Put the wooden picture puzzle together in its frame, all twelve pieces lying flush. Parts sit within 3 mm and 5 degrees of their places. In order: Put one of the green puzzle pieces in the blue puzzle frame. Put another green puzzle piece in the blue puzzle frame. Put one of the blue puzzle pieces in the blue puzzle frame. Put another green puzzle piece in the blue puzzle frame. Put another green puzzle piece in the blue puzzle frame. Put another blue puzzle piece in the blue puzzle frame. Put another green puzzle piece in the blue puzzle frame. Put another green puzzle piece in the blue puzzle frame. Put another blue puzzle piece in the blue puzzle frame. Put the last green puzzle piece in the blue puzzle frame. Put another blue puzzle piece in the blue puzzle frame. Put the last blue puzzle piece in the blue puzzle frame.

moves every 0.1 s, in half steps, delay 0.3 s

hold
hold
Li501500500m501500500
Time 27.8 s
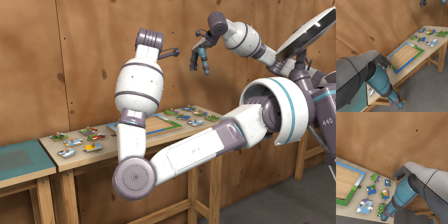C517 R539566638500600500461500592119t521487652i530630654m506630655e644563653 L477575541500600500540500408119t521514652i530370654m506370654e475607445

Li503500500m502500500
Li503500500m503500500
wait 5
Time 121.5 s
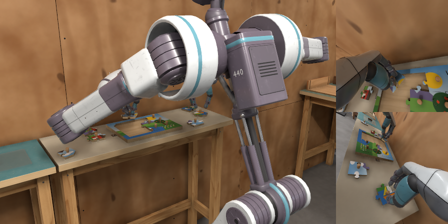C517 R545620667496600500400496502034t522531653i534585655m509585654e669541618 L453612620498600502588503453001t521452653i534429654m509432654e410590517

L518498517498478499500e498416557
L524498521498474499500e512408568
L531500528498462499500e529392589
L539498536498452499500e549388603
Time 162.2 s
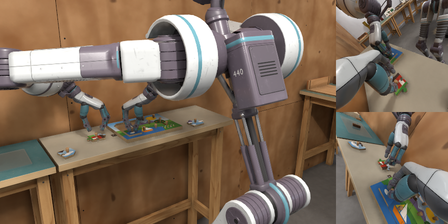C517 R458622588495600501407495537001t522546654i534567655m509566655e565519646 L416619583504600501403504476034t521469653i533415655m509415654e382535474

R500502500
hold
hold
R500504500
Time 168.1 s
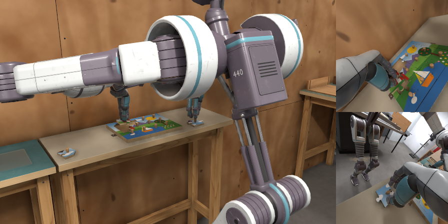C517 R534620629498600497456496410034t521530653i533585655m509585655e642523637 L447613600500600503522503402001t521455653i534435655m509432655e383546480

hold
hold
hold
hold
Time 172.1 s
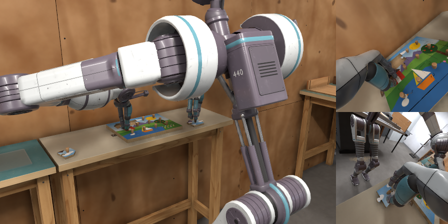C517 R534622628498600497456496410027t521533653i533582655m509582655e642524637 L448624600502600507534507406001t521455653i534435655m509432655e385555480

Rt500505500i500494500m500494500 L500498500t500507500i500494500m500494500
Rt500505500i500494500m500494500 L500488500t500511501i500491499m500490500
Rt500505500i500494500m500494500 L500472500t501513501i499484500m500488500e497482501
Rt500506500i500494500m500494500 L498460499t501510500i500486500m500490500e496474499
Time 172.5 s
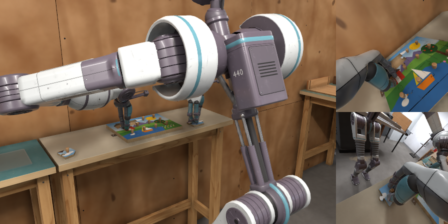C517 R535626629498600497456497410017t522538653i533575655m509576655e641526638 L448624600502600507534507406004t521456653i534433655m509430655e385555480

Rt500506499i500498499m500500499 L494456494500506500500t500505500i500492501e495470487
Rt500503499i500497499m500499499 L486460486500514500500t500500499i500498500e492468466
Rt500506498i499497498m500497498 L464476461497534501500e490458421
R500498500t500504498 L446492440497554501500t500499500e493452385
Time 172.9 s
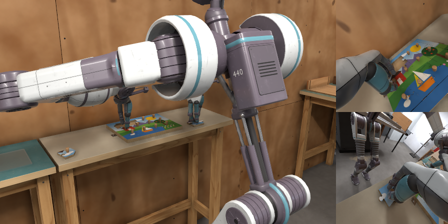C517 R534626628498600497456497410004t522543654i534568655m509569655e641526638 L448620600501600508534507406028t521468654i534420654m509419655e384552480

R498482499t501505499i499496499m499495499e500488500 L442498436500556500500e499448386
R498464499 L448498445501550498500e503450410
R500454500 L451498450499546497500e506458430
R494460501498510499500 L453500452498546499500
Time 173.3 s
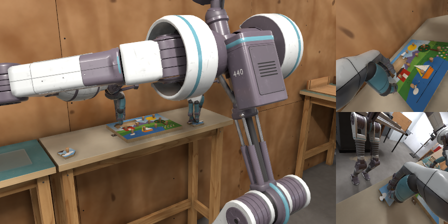C517 R535626629498600497456497410001t521545653i534566654m509568655e641526638 L442613592502600506511505401034t521469653i534415655m509415655e383543465

R483462500498520499500 L454500454498544499500
R478464497498524499500 L456502454498544499500
R471472497500532500500 L453500452498544499500
R461488498500546500500e512490493 L450500449500546500500
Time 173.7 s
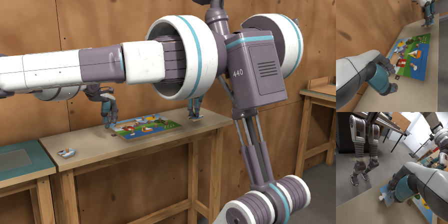C517 R534618629498600497453497412001t522545654i534565655m508567655e643522637 L431613581503600505475506403034t521469653i534415655m509415655e384535449

R455498496500552500500e505488496 L451502448499550502500e507510476
R452500496501556503500e501484498 L449500446497552501500e506518484
R450502495501558503500 L449504444497552501500
R449500497502558501500 L448500445498552499500
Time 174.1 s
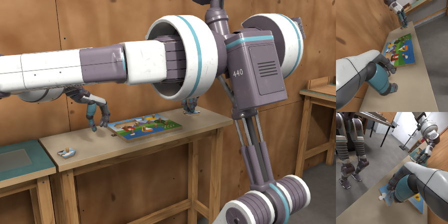C517 R527613628499600497433497426001t522545654i534565655m508567655e645520635 L421613570504600504445505417034t521469653i534415655m509415655e386534440

R456500494502550501500 L454500450498548499500
R463500494501544503500 L460500456497540501500
R466500497501540503500e484484506 L464500461496536502500
R466500497502540501500e486512507 L465502462497536501500
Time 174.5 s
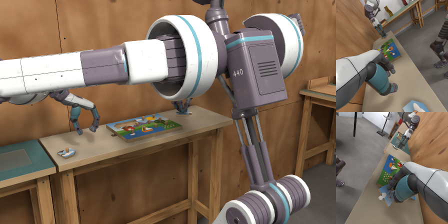C517 R517613628498600498409498460001t522545654i534565655m508567655e643515636 L411613559504600503418505443034t521469653i534415655m509415655e387536437

R463502494502540501500e489540509 L467504463497534501500
R461500498502542501500e491554510 L467504466499532502500
R462504496502544501500e484552513 L470508465499532502500
R458498498502548501500 L475510473499526502500
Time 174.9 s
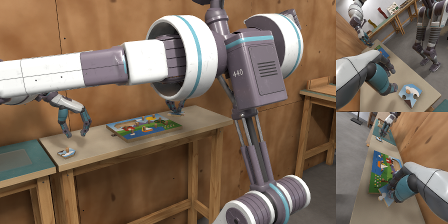C517 R510613627498600499401497486001t522545654i534565655m508567655e639513638 L404613551504600502406505465034t521469653i534415655m509415655e387536437

R450498495502556501500 L485524483497516501500
R443502495503562502500t500506498 L494536491497508501500
R436502495503570502500e397536532 L497526498
R431500495503576499500e369530533 L497510501
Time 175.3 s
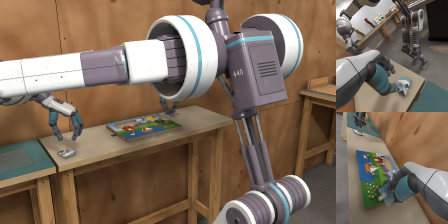C517 R501613626498600499402498522001t522545654i534565655m508567655e634522641 L397614543504600502401504489034t521469653i534415655m509415655e387537438

R428500495503580499500e347528527
R427500494503580499500e336530517
R428502492504580498500e329528507
R428502492504580498500e325514495
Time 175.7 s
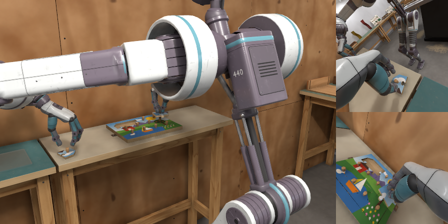C517 R490613625497600500421498561000t522545653i534565655m508567655e614530647 L396619542504600501400504493034t521469653i534415655m509415655e386538440

R428500492504580498500e331514483
R426498491502578497500e338508473
R429504491501578496500e337474463
R432504493502574497500e347440455
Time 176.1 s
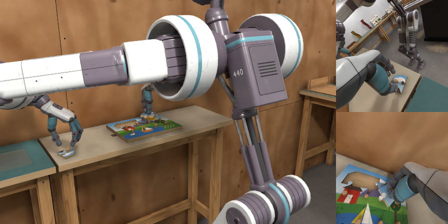C517 R473613625498600502475498597000t522545653i534565655m508567655e581535649 L396619542504600500400504493034t521469653i534415655m509415655e386538440

R449508497504556498500e384442458
R471520497502534497500e426466470
R490518501501516498500e465486484 L503500499
R496504502e487492494
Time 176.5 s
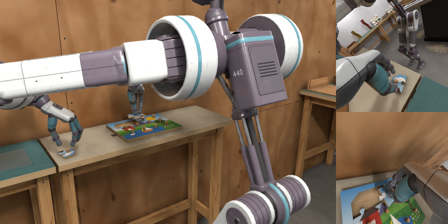C517 R458613623500600502531498595000t522545653i534565655m508567655e549530642 L396619542503600500400504493034t521469653i534415655m509415655e386538440

hold
hold
hold
hold
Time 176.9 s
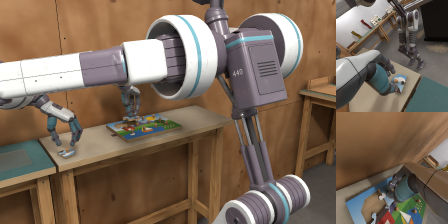C517 R454616623502600503546496589000t522545653i534565655m508567655e539525638 L395619542504600500400504493034t521469653i534415655m509415655e386538440

hold
hold
hold
R497512501503492499500
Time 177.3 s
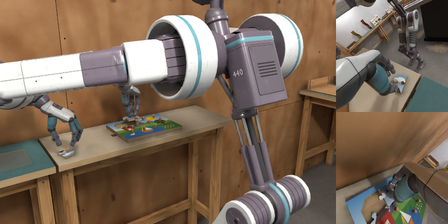C517 R454616623502600503546496589000t522545653i534565655m508567655e539525638 L396619542504600500400504493034t521469653i534415655m509415655e386538440

R494522501506486499500
R497524501506490499500t499505498
R500518500
R500514500
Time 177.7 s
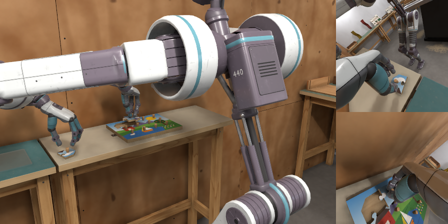C517 R454618623502600505542495591000t522545653i534565655m508567655e539525638 L396619542504600500400504493034t521469653i534415655m509415655e386538440

R500508500
R500504500
R500504500
hold
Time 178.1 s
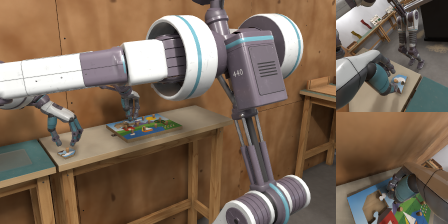C517 R454621623502600507540493592000t521545653i534565655m508567655e537528638 L396619542504600500400504493034t521469653i534415655m509415655e386538440

R502502501
hold
R500502500
hold
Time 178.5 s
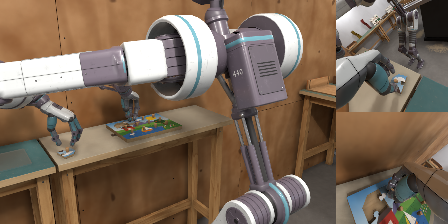C517 R454622623502600507540493592000t521545653i534565655m508567655e537528637 L396619542504600500400504493034t521469653i534415655m509415655e386538440

R498502499
hold
R501502498
R502504501
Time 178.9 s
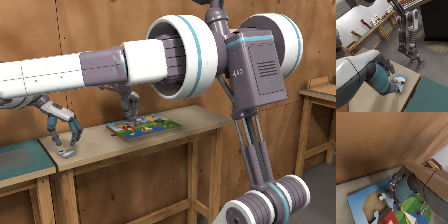C517 R454622623502600506540493592000t521545653i534565655m508567655e537528637 L396619542504600500400504493034t521469653i534415655m509415655e386538440

R502506501
R500506500
R500504500
hold
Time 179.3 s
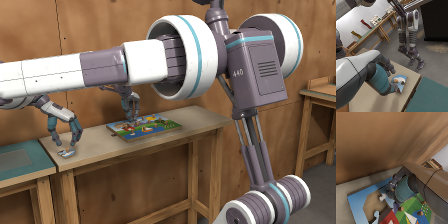C517 R454623623502600507540493592000t521545653i534565655m508567655e537529637 L396619542504600500400504493034t521469653i534415655m509415655e386538440

hold
R500500500
R500496500
R500492500
R500490500
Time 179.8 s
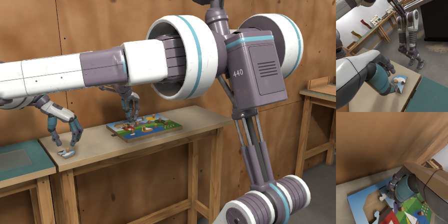C517 R454623623502600506540493592000t521546653i534565655m508567655e537529637 L396619542504600500400504493034t521469653i534415655m509415655e386538440

R500490500
R500490500e500488500
hold
hold
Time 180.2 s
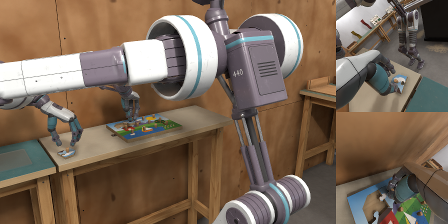C517 R454622624502600506540493592000t521546653i534565655m508567655e538528638 L396619542504600500400504493034t521469653i534415655m509415655e386538440

hold
hold
R502504497510504507500
R503508495519506511500
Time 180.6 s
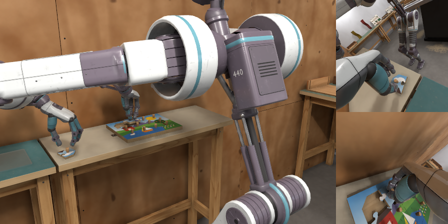C517 R454620624502600507540493592000t521546653i534565655m508567655e538527638 L396619542504600500400504493034t521469653i534415655m509415655e386538440

R503510495516504508500
R501506498
R500504500
R500504500
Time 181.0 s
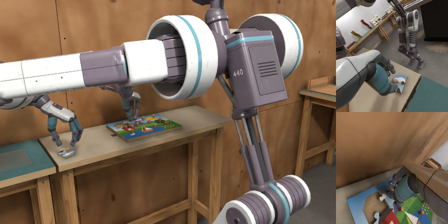C517 R454621623497599515542488590000t521546653i534565655m508567655e537528637 L396619542504600500400504493034t521469653i534415655m509415655e386538440

R500504500
hold
hold
R499504502
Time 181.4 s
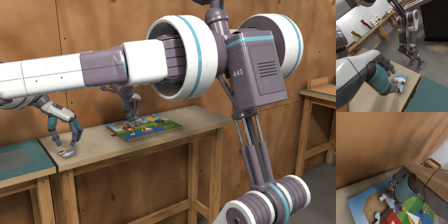C517 R454622623497599516543487589000t521546653i534565655m508567655e536529637 L396619542504600500400504493034t521469653i534415655m509415655e386538440

hold
R499504497
hold
R501504498
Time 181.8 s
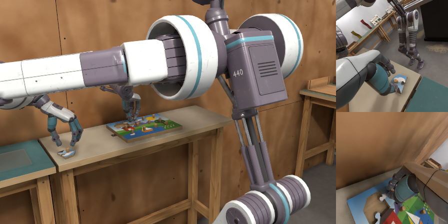C517 R454622623497599516543487589000t521546653i534565655m508566655e536529637 L396619542504600500400504493034t521469653i534415655m509415655e386538440

R503504499
R503504502
R501504503
R499504502
R497504501
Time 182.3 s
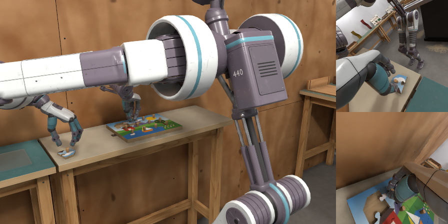C517 R454622623497599516543487589000t521546653i534566655m508567655e536529637 L396619542504600500400504493034t521469653i534415655m509415655e386538440

R498506499
R499508497
R501510498
hold
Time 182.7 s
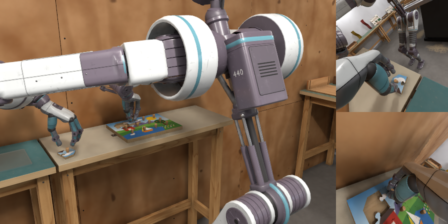C517 R454622623497599516543487589000t521546653i534566655m508566655e536529637 L396619542504600500400504493034t521469653i534415655m509415655e386538440

hold
R500504500e497496498
R500500500
R500496500
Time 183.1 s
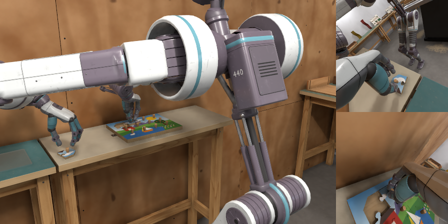C517 R454623623497599516543487589000t521546653i534566655m508567654e536529637 L396619542504600500400504493034t521469653i534415655m509415655e386538440

R500492500
R500490500
R500490500
R500494500
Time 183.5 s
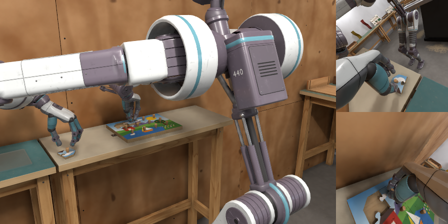C517 R454622623497599516543487589000t521546653i534566655m508566655e536528637 L396619542504600500400504493034t521469653i534415655m509415655e386538440

hold
hold
R501504498506502506500
R503506495509502511500
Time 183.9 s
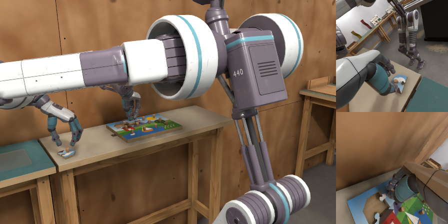C517 R454620623497599516543487589000t521546653i534566655m508566655e536527637 L396619542504600500400504493034t521469653i534415655m509415655e386538440

R505508496507500507500
R503506499
hold
R499504502
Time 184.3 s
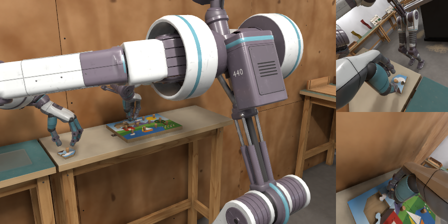C517 R454621623492598520544485589000t521546653i534566655m508566655e536528637 L396619542504600500400504493034t521469653i534415655m509415655e386538440

hold
R500502500
hold
hold
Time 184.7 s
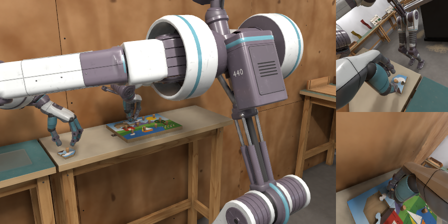C517 R454622623492597521544485588000t521546653i534566655m508566655e536529637 L396619542504600500400504493034t521469653i534415655m509415655e386538440

R501502498
hold
R501500503
hold
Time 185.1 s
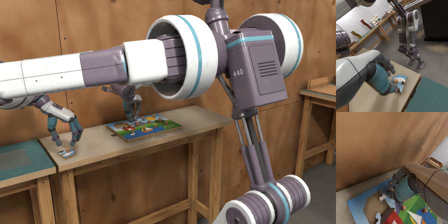C517 R454622623492597521544485588000t521546653i534566655m508566655e536529637 L396619542504600500400504493034t521469653i534415655m509415655e386538440

R497500501
R497502498
R499502497
hold
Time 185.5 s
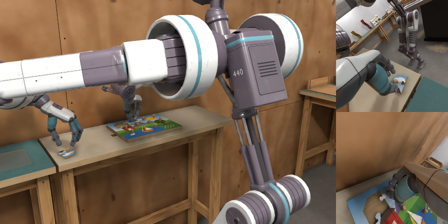C517 R454622623492597521544485588000t521546653i534566655m508566655e536529637 L396619542504600500400504493034t521469653i534415655m509415655e386538440

R503500499
hold
R502504501e498496499
R499508502
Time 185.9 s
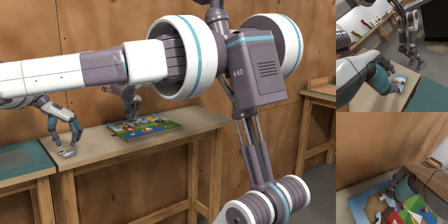C517 R454623623492597521544485588000t521546653i534566655m508566655e536529637 L396619542504600500400504493034t521469653i534415655m509415655e386538440

hold
hold
hold
hold
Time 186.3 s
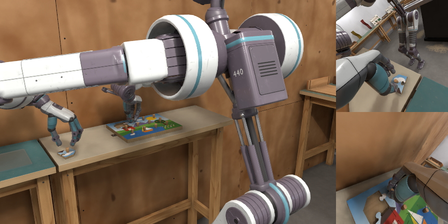C517 R454624623492597521544485588000t521546653i534566655m508566655e536529637 L396619542504600500400504493034t521469653i534415655m509415655e386538440

R500502500
R500506500
R500506500
R500506500
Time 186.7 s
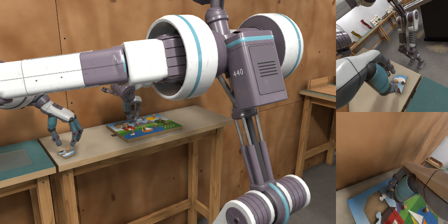C517 R454624623492597521544485588000t521546653i534566655m508566655e536529637 L396619542504600500400504493034t521469653i534415655m509415655e386538440

hold
hold
Rt501503499i499499499m501500499 L498512499t500497500i500503500m500504500
Rt501496500i501509501m501508500 L497522498t500495500i500505500m500505500
R500506500t501488501i500510500m501516501 L497530498t500495500i500505500m500505500
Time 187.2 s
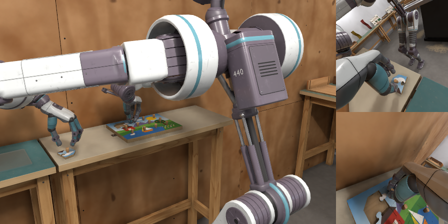C517 R454624623492597521544485588000t521546653i534566655m508566655e536530636 L396619542504600500400504493034t521469653i534415655m509415655e386538440

Rt500485501i500514499m500515500 L498530499t500496500i500505500m500505500
Rt500484501i499512499m500511500 L500518500t500496500i500505500m500505500
Rt500484502 L499506502t500496500i500505500m500505500
R499500497t500485502 Lt500496500i500505500m500505500
